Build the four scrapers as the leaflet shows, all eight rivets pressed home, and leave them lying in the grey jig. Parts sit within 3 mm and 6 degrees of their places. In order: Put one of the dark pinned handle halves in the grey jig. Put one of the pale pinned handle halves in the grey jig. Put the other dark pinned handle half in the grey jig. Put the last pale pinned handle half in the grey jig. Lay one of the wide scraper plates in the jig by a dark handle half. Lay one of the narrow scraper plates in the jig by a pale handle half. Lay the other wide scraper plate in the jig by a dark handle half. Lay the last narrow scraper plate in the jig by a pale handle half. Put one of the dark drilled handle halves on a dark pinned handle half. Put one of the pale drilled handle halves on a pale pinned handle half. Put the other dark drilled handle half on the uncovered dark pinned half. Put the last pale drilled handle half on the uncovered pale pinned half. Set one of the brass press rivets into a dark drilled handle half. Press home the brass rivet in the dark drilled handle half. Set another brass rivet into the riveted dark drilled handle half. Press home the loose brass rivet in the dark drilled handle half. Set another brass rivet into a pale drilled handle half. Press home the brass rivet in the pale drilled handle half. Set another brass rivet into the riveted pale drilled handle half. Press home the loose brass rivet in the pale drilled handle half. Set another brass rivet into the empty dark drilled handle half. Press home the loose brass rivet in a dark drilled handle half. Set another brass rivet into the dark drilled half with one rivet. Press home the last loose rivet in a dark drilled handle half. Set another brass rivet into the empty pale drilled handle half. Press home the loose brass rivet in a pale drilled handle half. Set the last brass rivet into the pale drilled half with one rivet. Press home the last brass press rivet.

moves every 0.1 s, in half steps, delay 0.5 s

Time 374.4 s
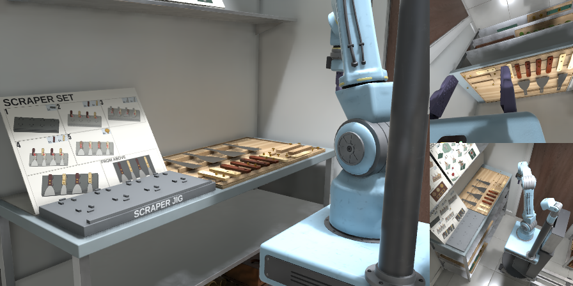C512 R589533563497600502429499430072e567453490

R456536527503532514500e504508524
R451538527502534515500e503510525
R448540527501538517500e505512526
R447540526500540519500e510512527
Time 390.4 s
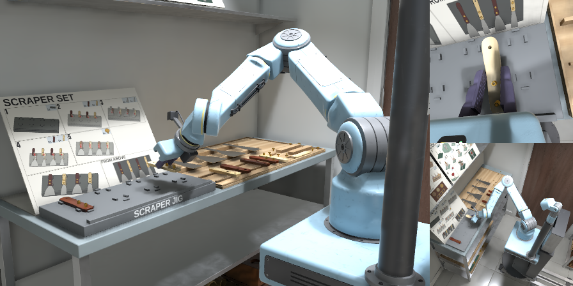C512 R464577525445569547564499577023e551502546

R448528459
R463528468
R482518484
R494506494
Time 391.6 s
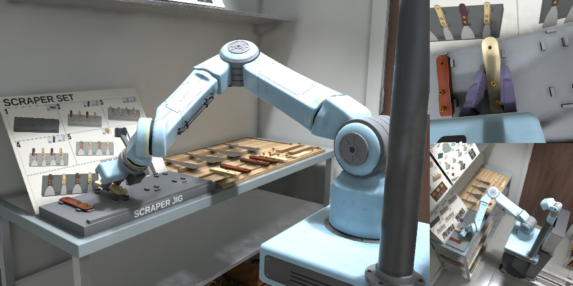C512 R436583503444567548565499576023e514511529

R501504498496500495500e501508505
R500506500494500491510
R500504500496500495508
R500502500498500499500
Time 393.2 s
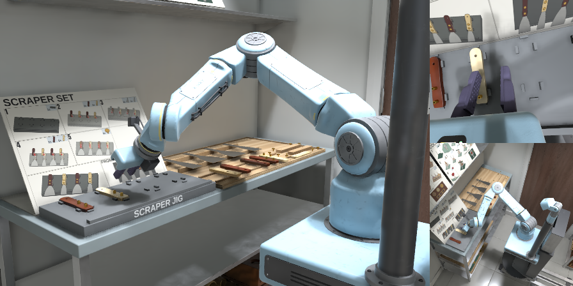C512 R446577512446571546564499577032e525505535

R577500574e609506524
R578500575499502502500e612508519
R577500574e610510511
R578500573e610510503
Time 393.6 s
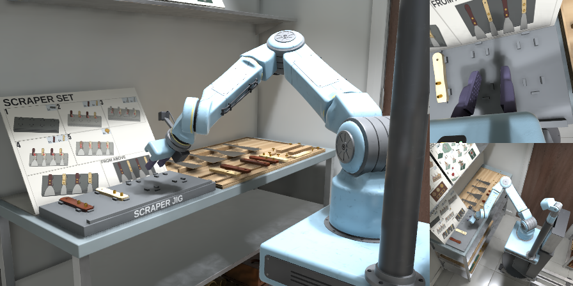C512 R463577528446571545564499577032e546504545

R576500572e605510496
R577500574e604510490
R578500575e598510485
R577500574e591506480
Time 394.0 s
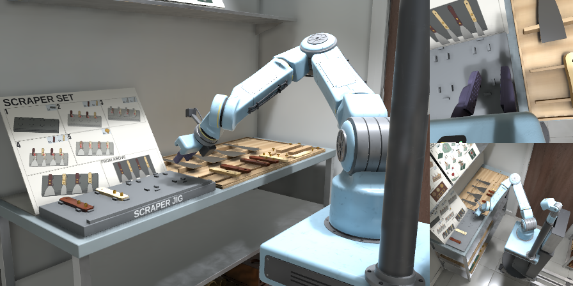C512 R480577544446571546565500576032e571505551

R577500574e583504475
R577502574e575500473
R578502573e567496470
R579500574e556492469
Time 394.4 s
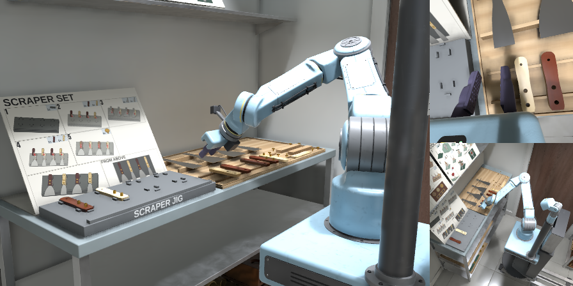C512 R497577560446571545564500576032e594507550

R578500573e544486470
R575502573e530482474
R572510570e521486480
R564520560
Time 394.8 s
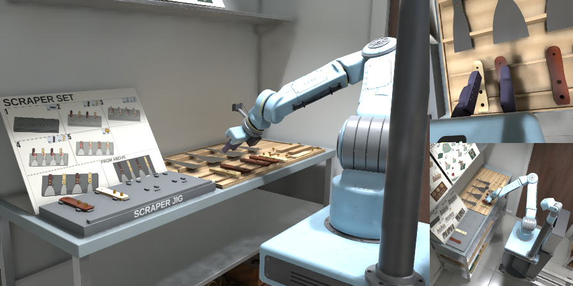C512 R513577576446571545564500576032e613508545

R552526550
R538528537
R521518520
R506506506
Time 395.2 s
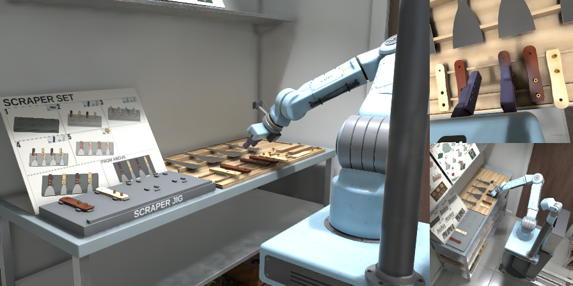C512 R530577592446571545565500576032e623505539

R500500500
hold
R500502500
R501516498
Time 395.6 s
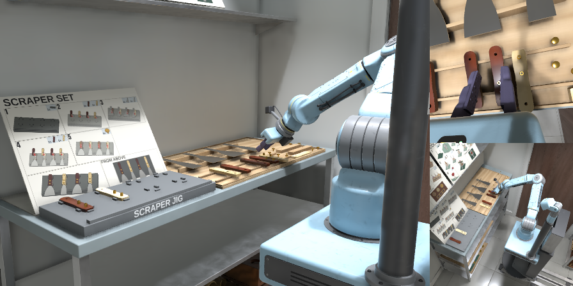C512 R541583602446571545565500576032e624505538

R500530496
R499534497
R500528500
R500516500
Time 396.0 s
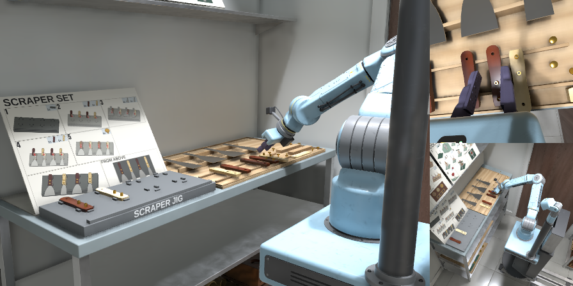C512 R541583602446571545565500576032e624505538

hold
hold
R500500500500500500468
hold
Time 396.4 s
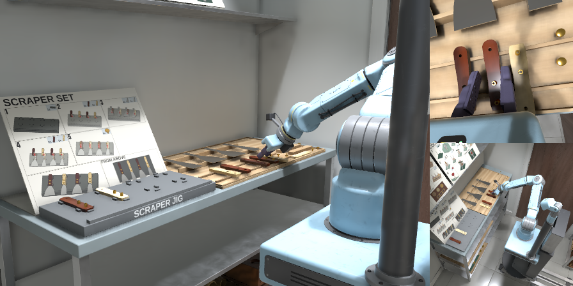C512 R541589602446571545565500576032e626511540

hold
hold
hold
hold
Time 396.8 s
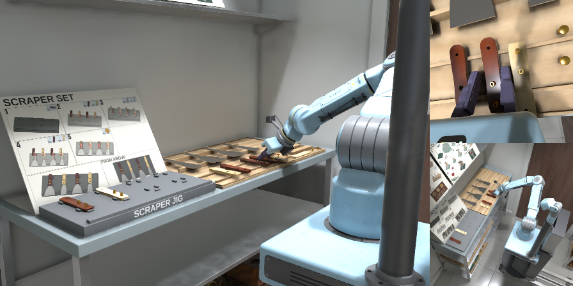C512 R541590602446571545565500576032e627514540

R498496499
R494474494e498482492
R487450487e490458485
R466440470
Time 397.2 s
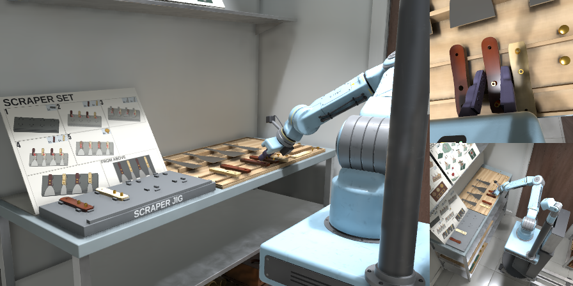C512 R541590602446571545565500576024e627514540

R445444452
R431466440502500501500e487496506
R425488431e485524521
R422500432502500501500e472528530
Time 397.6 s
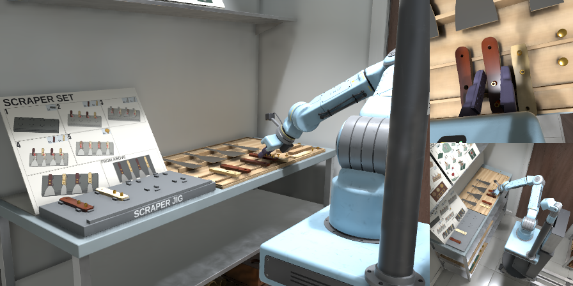C512 R540586601446571545565500576023e627512540

R417500429e459520533
R420500428502500501500e447514533
R421500429e438510533
R420498428501500503500
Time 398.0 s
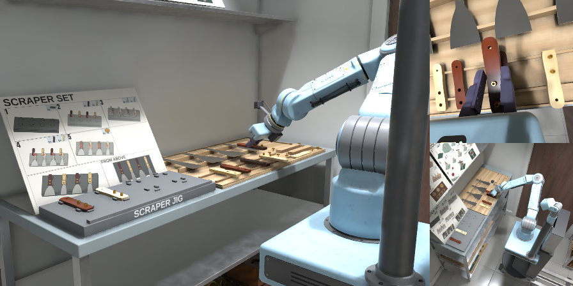C512 R528577590446570546565500576023e623505538

R420500428
R421500429e408498524
R421500429e400500519
R421502429502500501500e398494513
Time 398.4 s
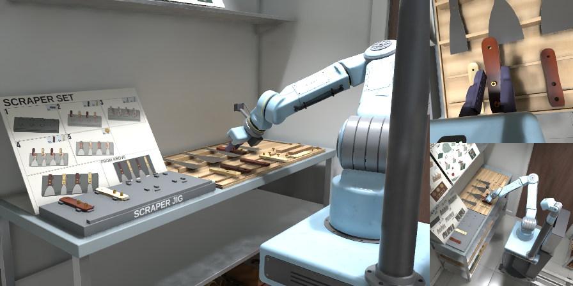C512 R510577574445570547565499576023e614510545

R420500428e392492505
R420500428e389492498
R420500428e386492492
R421500426502498501500e387494486
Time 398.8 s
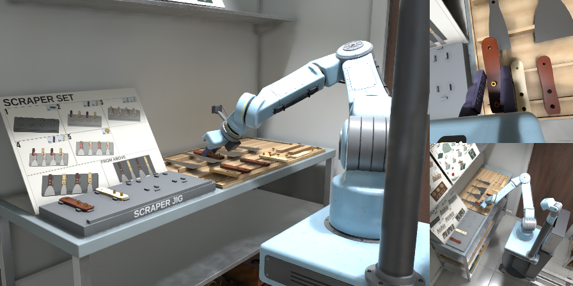C512 R493577559445569547565500576023e596510551

R421502429e390498478
R427512435e394506474
R435520442e407516476
R448526450e421524480
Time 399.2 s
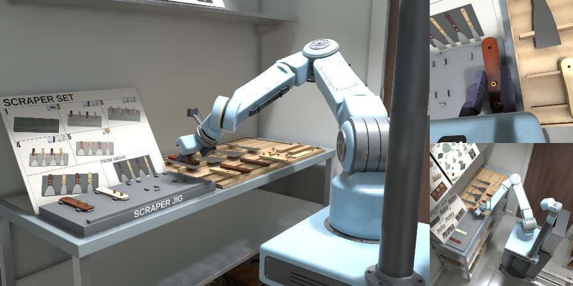C512 R475577543444568548565499576023e573509552

R462528463e439524484
R479518480e464518490
R494508494
R500500500
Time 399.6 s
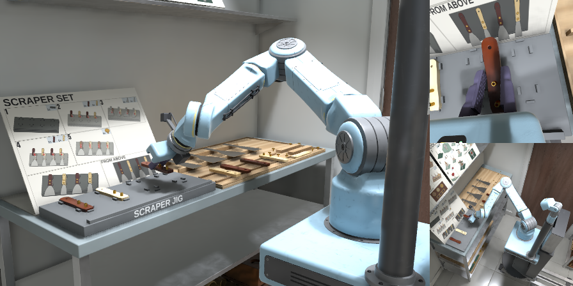C512 R459579528444567548564499577023e549508548

hold
R500500500
R501506498502500501500
R502514497
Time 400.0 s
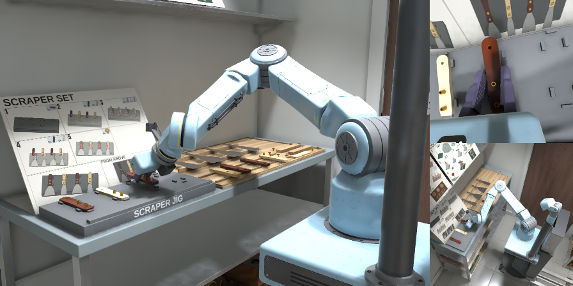C512 R452583522444567548564499577023e535513545

R501516498
R502512501
R503508499
R502504497498502499500
R501504498496502495500
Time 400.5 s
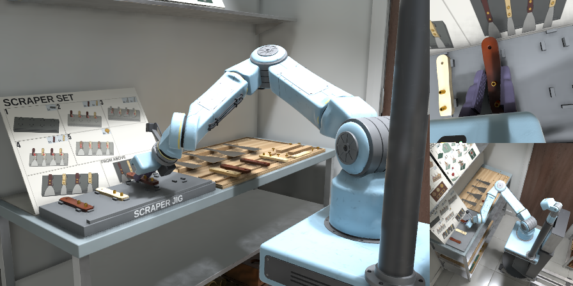C512 R452584522443567548564499577023e535513545

R500506500494500494510
R500506500496500495508
hold
hold
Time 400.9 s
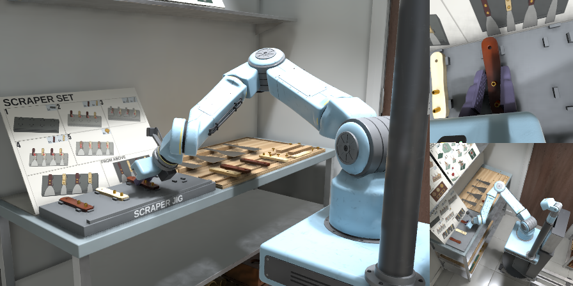C512 R452586521443567548564499577023e534515545

R500496500
R501474503e513484501
R506452509498494499500e533472504
R524462522498478496500e572486525
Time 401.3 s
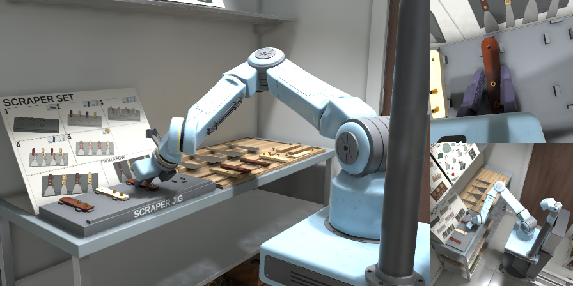C512 R452588521446570547565499576031e534515545

R541484537496460495500
R549496543495452492500
R545496541497454493500e607498525
R539498535499458495500e582472503
